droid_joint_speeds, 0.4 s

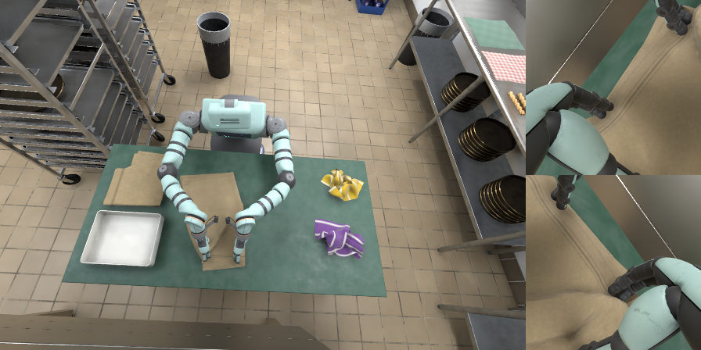R joints 111 38 -60 59 86 -82 57, 784 -69 16, 1 1 -100, 98 21 1, 60, tips 13 3 104, 18 75 106, 3 76 105. L joints 110 38 -59 61 84 -87 65, 781 73 16, 1 0 -100, -99 12 -1, 81, tips 13 11 103, 18 -89 104, 3 -90 105. Torso joints 44. Base. Camera 931 116 1147, -43 4 -90, -4 100 7

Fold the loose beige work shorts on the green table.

[0.01, -0.04, 0.01, -0.09, 0.00, 0.02, -0.06, 0.00, 0.000, -0.049, -0.009, 0.002, 0.046, -0.010, 0.000, 0.051, -0.001, 0.00, 0.00, 0.00, -0.01, 0.00, 0.00, -0.01, 0.00, 0.000, 0.000, 0.000, 0.000, 0.000, 0.000, -0.001, 0.002, 0.002, 0.000, 0.000, 0.000, 0.000]
